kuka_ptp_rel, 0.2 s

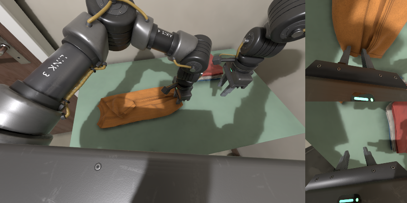R joints 123 40 -121 127 -69 15 -98, 435 -281 132, 0 0 -100, 100 0 0, 43. L joints 101 -18 -110 85 -70 9 119, 441 -105 29, 7 2 -100, 97 25 7, 32. Torso joints 629. Base. Camera 118 4 529, 51 3 -86, 5 -100 0

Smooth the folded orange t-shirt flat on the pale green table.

R: PTP_REL {A1 -0.03, A2 -0.07, A3 0.01, A4 -0.06, A5 0.00, A6 0.02, A7 0.01}
L: PTP_REL {A1 -0.61, A2 -0.08, A3 -0.44, A4 -0.37, A5 0.27, A6 -0.42, A7 -0.26}
